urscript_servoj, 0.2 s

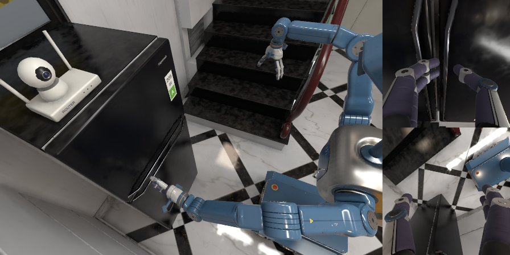R joints 164 24 74 -23 -88 -156, 521 -404 530, 1 1 -100, -86 50 0, 126, tips 0 -75 146, 12 74 147, -12 74 147. L joints 128 27 76 137 -43 16, 825 395 436, 99 -11 0, 0 0 100, 26, tips 0 22 146, 12 -21 147, -12 -21 147. Torso joints 566. Camera 465 538 1221, 34 -49 -80, -89 -44 -11
servoj([2.8599, 0.4212, 1.2844, -0.3955, -1.5275, -2.7298]) # right
rq_move(0) # right
set_thumb([0.000, -0.075, 0.146]) # right
set_index([0.012, 0.074, 0.147]) # right
set_middle([-0.012, 0.074, 0.147]) # right
servoj([2.2266, 0.4740, 1.3282, 2.3970, -0.7471, 0.2827]) # left
rq_move(203) # left
set_thumb([0.000, 0.022, 0.146]) # left
set_index([0.012, -0.021, 0.147]) # left
set_middle([-0.012, -0.021, 0.147]) # left
set_torso([0.566])

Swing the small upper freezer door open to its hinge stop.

servoj([2.8613, 0.4225, 1.2857, -0.3969, -1.5280, -2.7296]) # right
servoj([2.1487, 0.4342, 1.1857, 2.3586, -0.7130, 0.3920]) # left
rq_move(202) # left
